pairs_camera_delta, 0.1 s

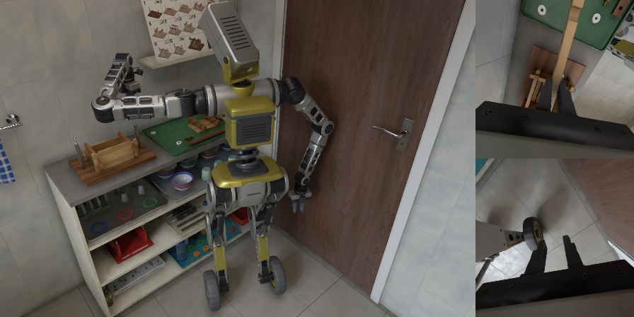R 324 272 1913, 0 83 55, 96 -15 22, 30. L -480 -239 1617, 1 84 55, 76 35 -55, 11. Base. Camera 1743, 0 -84 -55

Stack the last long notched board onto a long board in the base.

L: position x=-47 y=+30 z=-6 rotation rx=+0.0 ry=+2.2 rz=+1.7 grip=-11
